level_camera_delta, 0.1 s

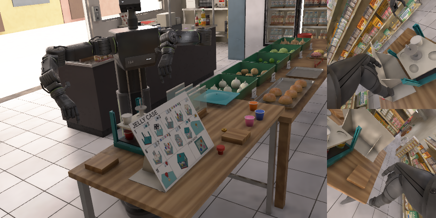R -446 535 1295, 1 100 0, 76 0 -65, 47, tips 13 -2 104, 13 80 105, 5 36 62, -8 34 55, -18 33 50. L -21 439 1492, 15 99 -8, 45 0 89, 45, tips 13 0 105, 12 -79 106, 5 -37 62, -8 -34 55, -18 -33 49. Base. Camera 763, -3 37 93, 100 8 0

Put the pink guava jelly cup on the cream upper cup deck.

R500500500500500500500t500500500i501500500m500500500r500500499l500500500 L570500515501491500499t500501500i500500500m500500500r500500500l500500501 B500500500
